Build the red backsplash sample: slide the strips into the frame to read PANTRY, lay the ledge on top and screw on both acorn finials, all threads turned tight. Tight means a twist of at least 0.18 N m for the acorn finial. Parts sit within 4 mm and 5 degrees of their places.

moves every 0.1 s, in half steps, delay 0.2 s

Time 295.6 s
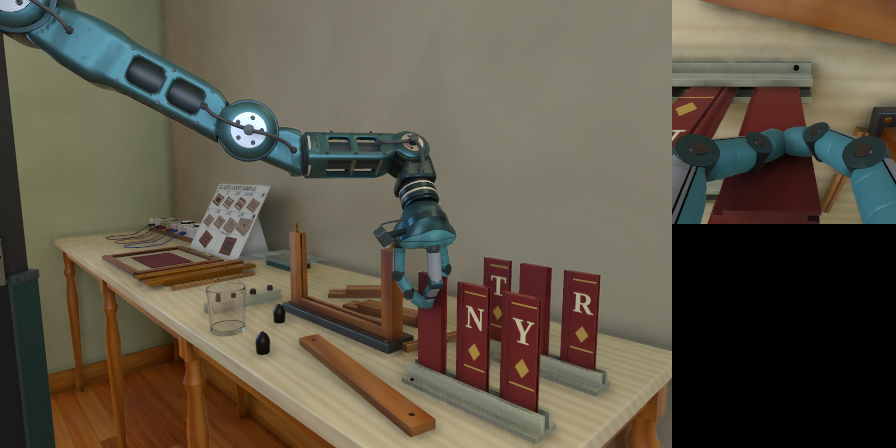C507 R539553432504600503483498599004t500494648i505503649m484509652e469485433

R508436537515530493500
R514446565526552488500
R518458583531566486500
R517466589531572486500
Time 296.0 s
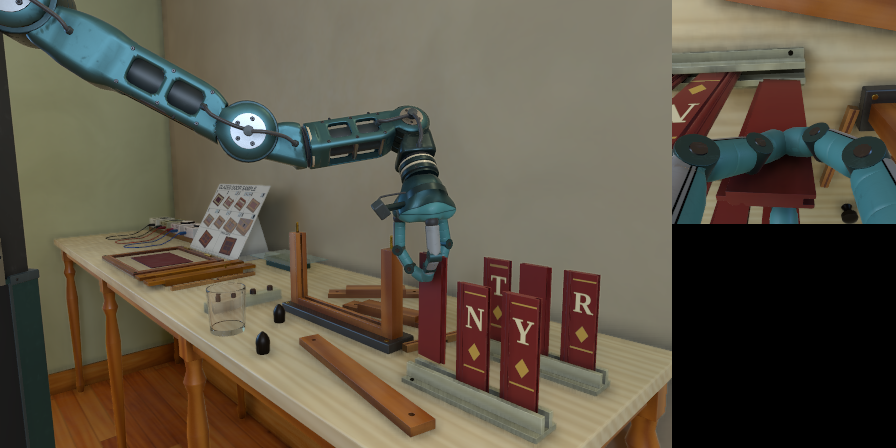C507 R539542435507600507492494599003t500495648i505503649m484509652e470484434

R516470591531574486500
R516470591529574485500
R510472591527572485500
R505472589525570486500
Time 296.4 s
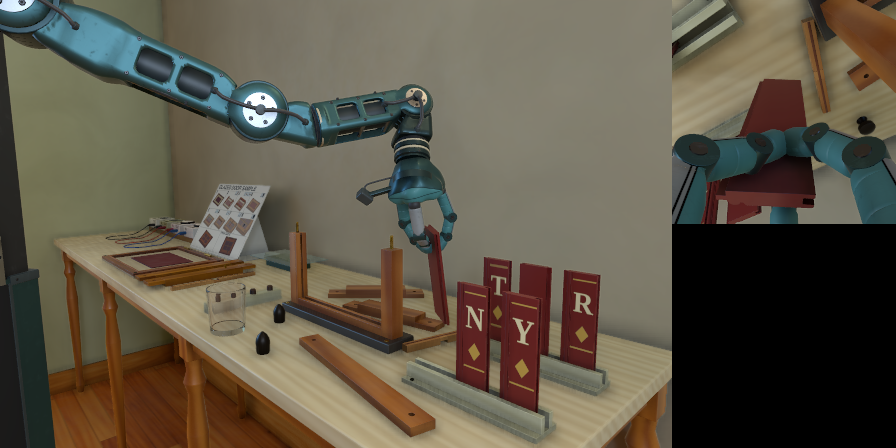C507 R544534453525595520537472588003t500495648i505503649m484509652e473477439

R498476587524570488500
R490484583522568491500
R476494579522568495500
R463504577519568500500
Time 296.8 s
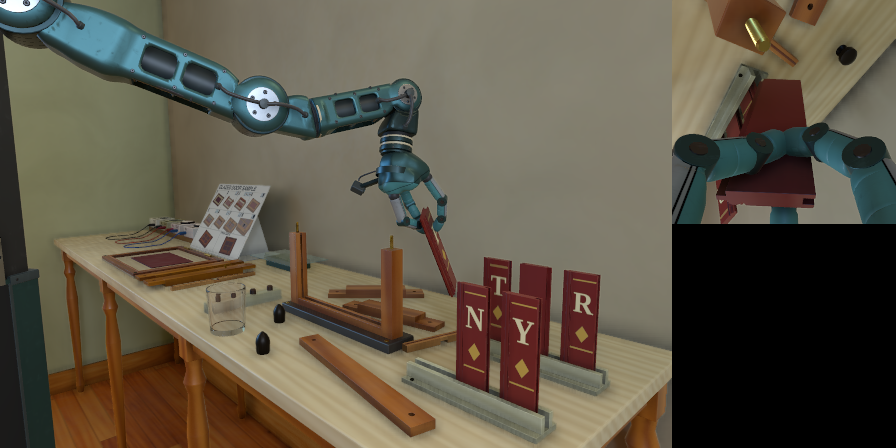C507 R546528472544588519570453554003t500495648i505503649m484509652e471474446

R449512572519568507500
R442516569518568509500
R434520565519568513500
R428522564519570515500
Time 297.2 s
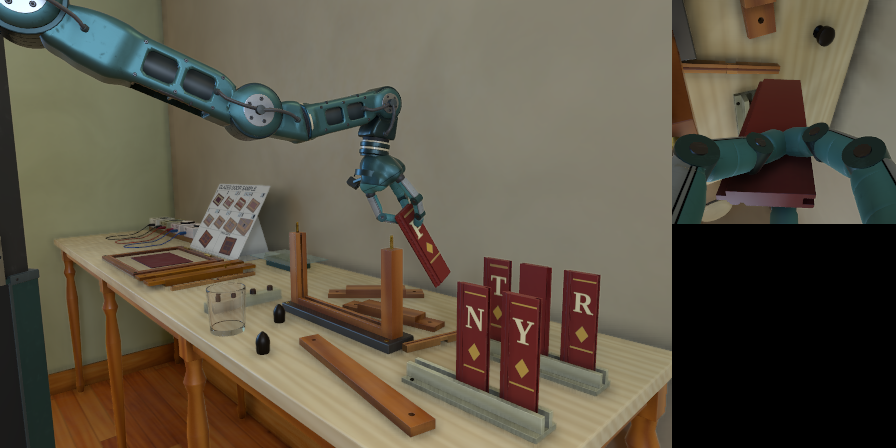C507 R539528488551586507585449509003t500495648i505503649m484509652e467476454

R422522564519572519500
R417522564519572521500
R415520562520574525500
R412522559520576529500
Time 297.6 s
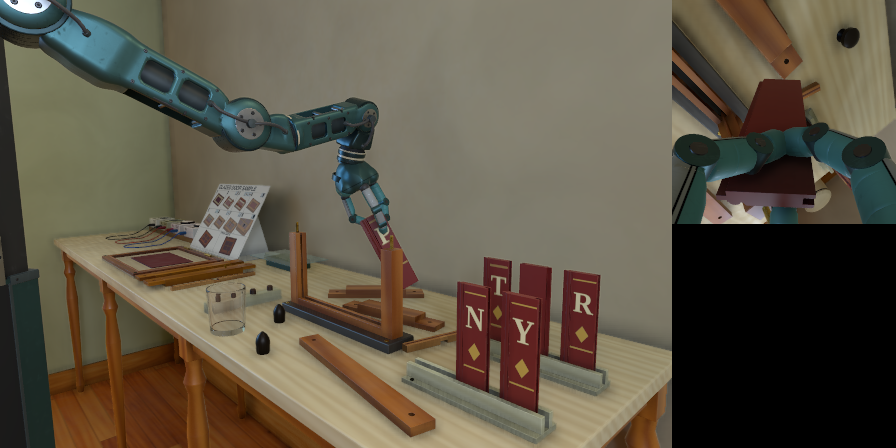C507 R524533501542591495582460460003t500495648i505503649m484509652e461481460

R412522559518574532500
R413524557516572533500
R419526550513564529500
R433526542512554526500
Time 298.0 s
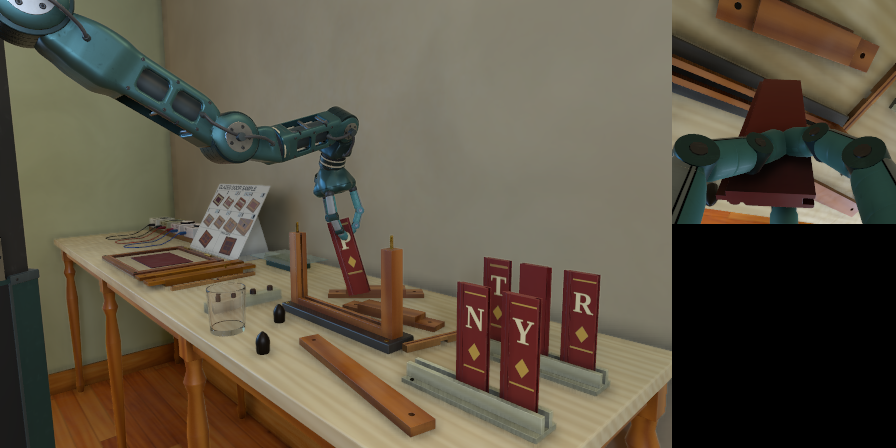C507 R506537514519598491556481419003t500495648i505503649m484509652e454486463

R451520530508538520500
R470512518506524513500
R486506509504512505500
hold
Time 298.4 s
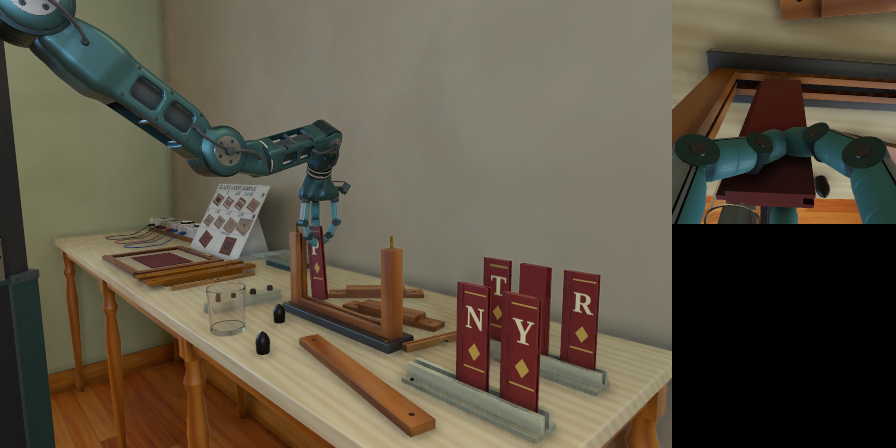C507 R491543524497600496521497402003t500495648i505503649m484509652e448492464

hold
hold
hold
R506498492504498505500
R510500486509498510500
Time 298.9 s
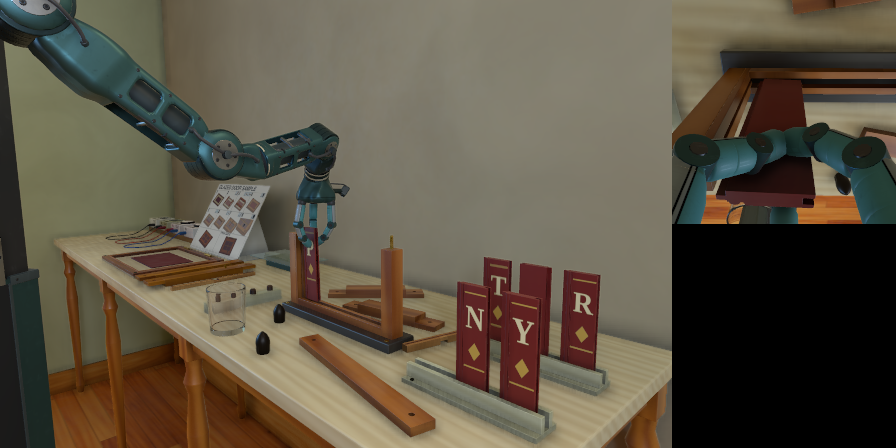C507 R490543525496600497517498402003t500495648i505503649m484509652e447493464

R512504484514496512500
R510512484514496512500
R509520489514498510500
R505524494511500509500
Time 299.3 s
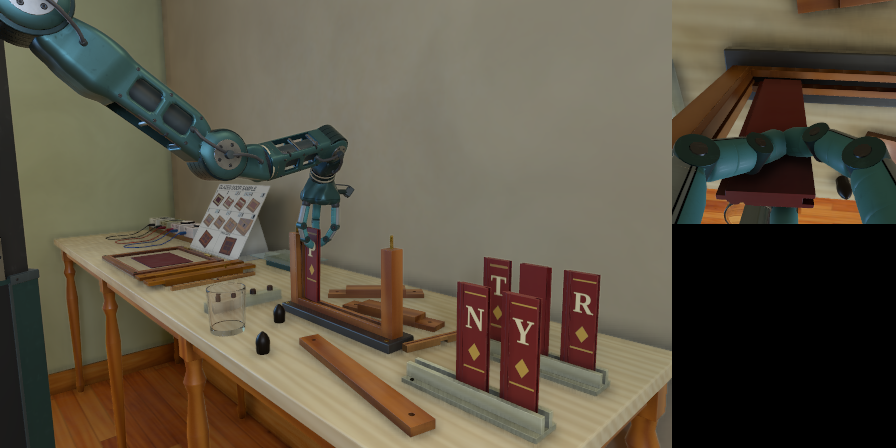C507 R491544523489599504519506402003t500495648i505503649m484509652e450493461

R497516503
R492506509
R488500514497500499500
R488500514494500494500
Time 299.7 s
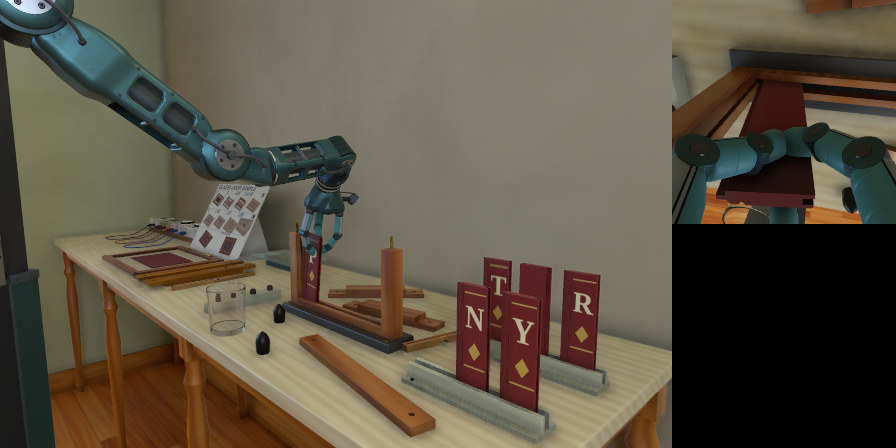C507 R491548522484598510519513403003t500495648i505503649m484509652e451493459

R486500517489500491500
R485502517486500490500
R485502517486500490500
R486502515489500491500
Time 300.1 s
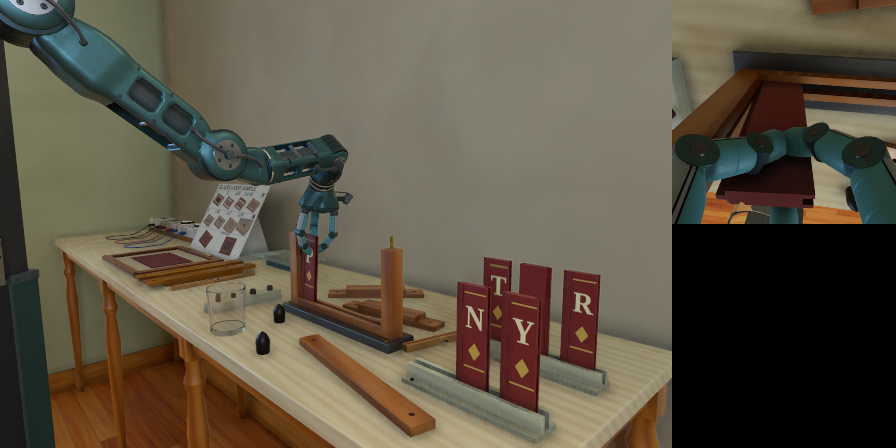C507 R489548526490599504520506402003t500495648i505503649m484509652e449493462

R492502509494500494500
hold
hold
Rt500520485i470483471m538478468
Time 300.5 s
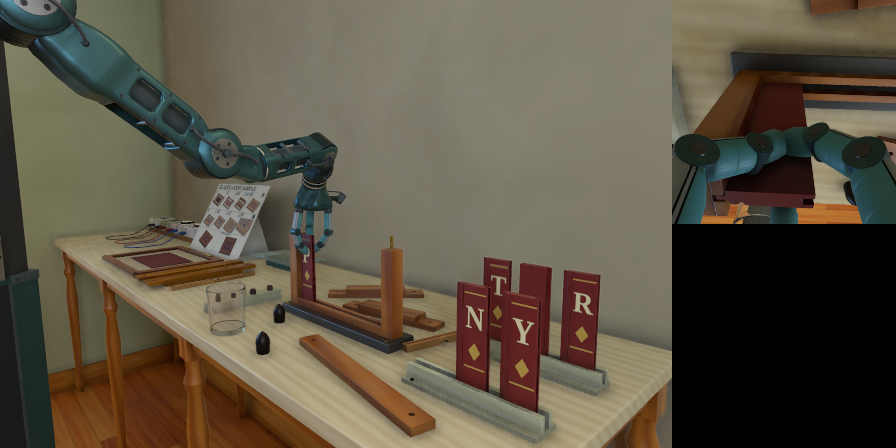C507 R487548528494600498520499402003t500495648i505503649m484509652e447492465

Rt500512492i479488482m530483478
Rt500494500i499499496m511494493
Rt500482504i515508502m496502499
Rt500481505i516509504m494504500
Rt500483505i517510505m493504501
